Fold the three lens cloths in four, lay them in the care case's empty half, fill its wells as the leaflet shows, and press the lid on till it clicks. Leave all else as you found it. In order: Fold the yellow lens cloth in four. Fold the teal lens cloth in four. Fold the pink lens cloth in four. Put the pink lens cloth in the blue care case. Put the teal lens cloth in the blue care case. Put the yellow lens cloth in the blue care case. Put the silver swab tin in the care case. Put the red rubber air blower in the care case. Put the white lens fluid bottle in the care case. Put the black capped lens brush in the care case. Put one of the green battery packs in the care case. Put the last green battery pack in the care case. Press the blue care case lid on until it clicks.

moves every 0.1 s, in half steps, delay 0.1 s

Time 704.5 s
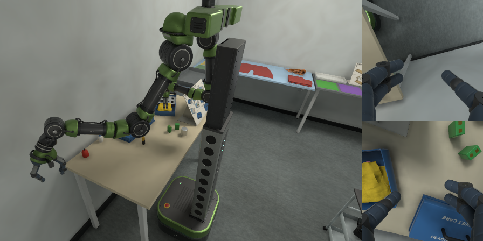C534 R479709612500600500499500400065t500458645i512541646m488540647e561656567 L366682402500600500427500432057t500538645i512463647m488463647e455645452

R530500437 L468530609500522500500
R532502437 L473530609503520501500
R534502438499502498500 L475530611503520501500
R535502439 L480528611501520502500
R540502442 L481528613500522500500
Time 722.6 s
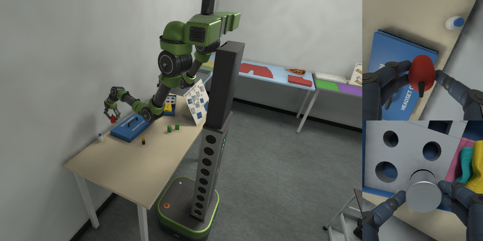C534 R461731696500600500535500406045t500469645i512530646m488531647e516653611 L383710558501600500402501519032t500525645i512476647m488477646e467656499

R501510497
R501510497
R501510497
R501512497
R501512497
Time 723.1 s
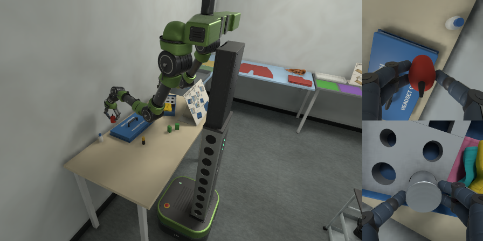C534 R461734696500600500535500406045t500469645i512530646m488531647e516652612 L383710558501600500402501519032t500525645i512476647m488477646e467656499

R501510497
R503510497
R501510497
R501510497
R501510497t500507499m500492498
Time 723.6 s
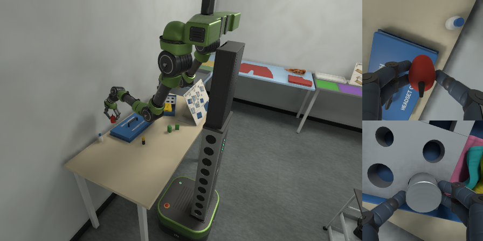C534 R461737696500600500535500406045t500469645i512531646m488531647e515651613 L383710558501600500402501519032t500525645i512476647m488477646e467656499

R501506497
R501506497
R501504497
R501504497
hold
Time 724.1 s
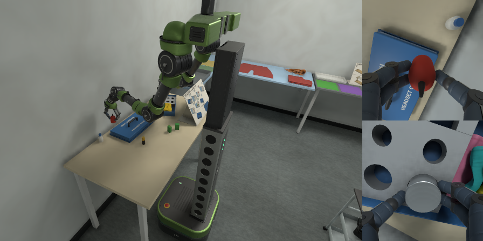C534 R461739696500600500535500406045t500468645i512530646m488530647e514651614 L383710558501600500402501519032t500525645i512476647m488477646e467656499

R503502497
hold
hold
R501498497
Li500508497m500505499
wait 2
